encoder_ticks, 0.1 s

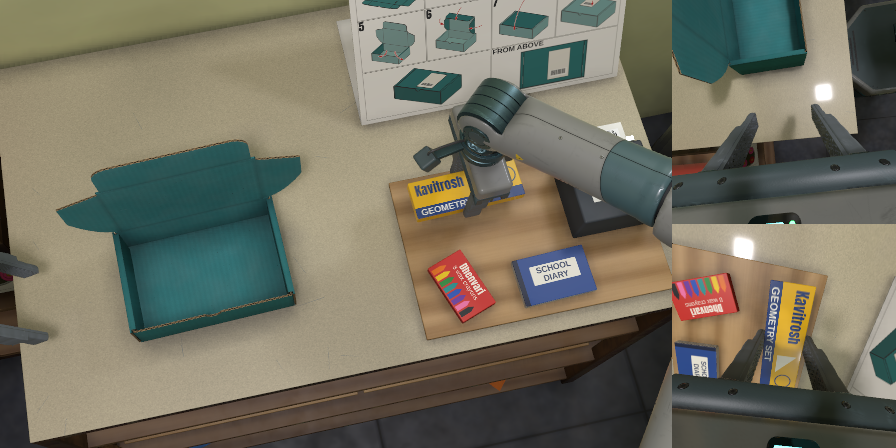R joints 106 40 -117 86 -77 74 -50, 679 -304 54, 0 0 -100, 100 2 0, 57. L joints 107 56 -107 93 -65 75 -56, 626 324 129, 1 -34 -94, -100 -2 0, 83. Torso joints 584. Base. Camera 255 -6 1324, 31 -7 -95, -22 -97 0
3252,2507,715,3029,1172,2893,1482,57,3266,2689,835,3109,1312,2905,1407,83,584,0,0,2048

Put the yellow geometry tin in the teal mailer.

3295,2486,737,3048,1202,2939,1517,45,3265,2690,835,3108,1312,2905,1406,83,584,0,0,2048
